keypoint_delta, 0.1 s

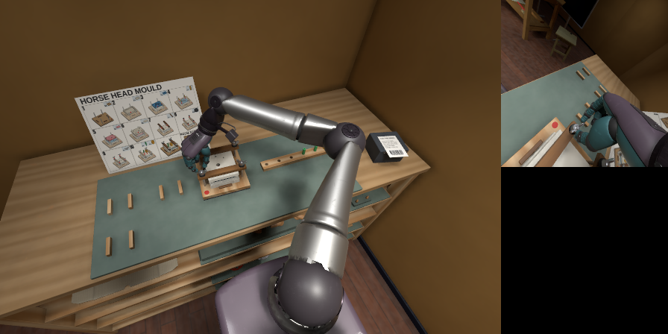R -169 603 477, 0 100 1, -83 0 -56, 7, tips 15 31 125, 16 63 126, 7 44 75, -10 40 66, -22 39 60. Base. Camera 751, 0 78 62, 100 0 0

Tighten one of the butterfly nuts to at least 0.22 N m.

R499513501498500507503499488t501500500i500500500m500500500r500500501l500500501 B500500500
